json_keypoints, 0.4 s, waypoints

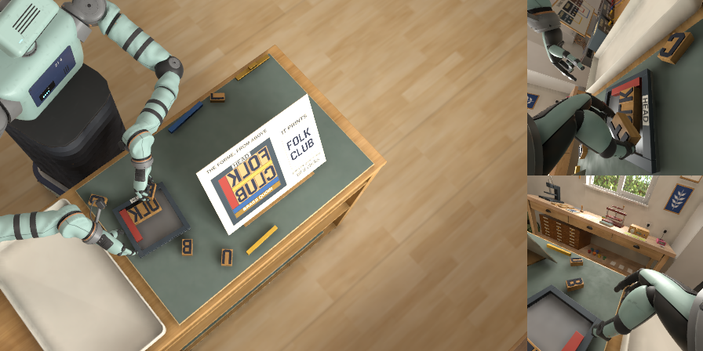R 578 -282 153, 16 42 -89, 94 -34 0, 42, tips 13 2 105, 13 76 105, 5 36 62. L 511 -105 83, 24 9 -97, -37 93 0, 30, tips 14 -10 105, 12 -67 105, 5 -38 54. Base. Camera 1037 -435 1814, -14 31 -94, 84 54 6
{"right": {"points": [559.5, -332.6, 260.4, 549.3, -271.5, 153.1, 607.4, -292.8, 153.3], "thumb": [12.8, 1.7, 104.7], "index": [12.5, 76.4, 105.4], "middle": [5.3, 36.2, 62.2]}, "left": {"points": [482.5, -116.3, 199.3, 502.0, -81.8, 83.2, 520.8, -128.3, 83.4], "thumb": [13.6, -9.6, 104.6], "index": [12.3, -67.2, 105.2], "middle": [5.3, -37.6, 54.0]}, "base": [0.0, 0.0, 0.000]}

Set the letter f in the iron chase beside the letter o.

{"right": {"points": [559.5, -332.7, 260.3, 549.6, -271.7, 153.0, 607.2, -292.8, 153.2], "thumb": [12.7, 1.8, 104.7], "index": [12.2, 76.5, 105.3], "middle": [5.3, 36.2, 62.3]}, "left": {"points": [515.6, -124.8, 192.1, 522.4, -88.9, 76.4, 549.9, -113.0, 76.3], "thumb": [12.5, -15.0, 104.5], "index": [13.0, -61.2, 105.2], "middle": [5.3, -37.9, 54.1]}, "base": [-0.1, -0.4, 0.000]}
